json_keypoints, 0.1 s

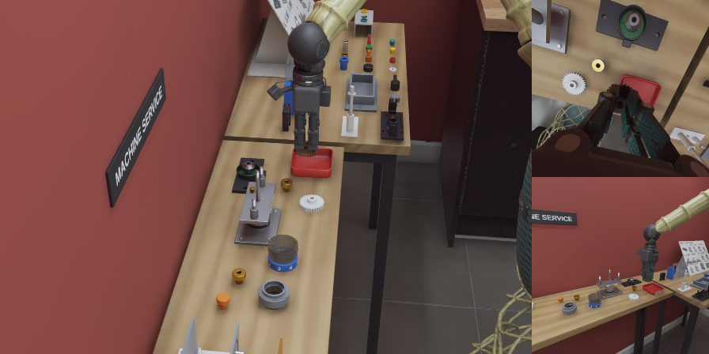R 629 -226 101, 0 -1 -100, -5 -100 1, 16. Camera 586 1256 1002, 8 -83 -56, -100 -9 -1
{"arm": {"points": [629.1, -225.5, 221.1, 629.8, -208.4, 101.0, 628.0, -243.9, 101.2]}}

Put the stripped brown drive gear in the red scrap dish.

{"arm": {"points": [615.5, -254.5, 198.8, 615.7, -246.0, 78.7, 614.6, -266.0, 78.9]}}
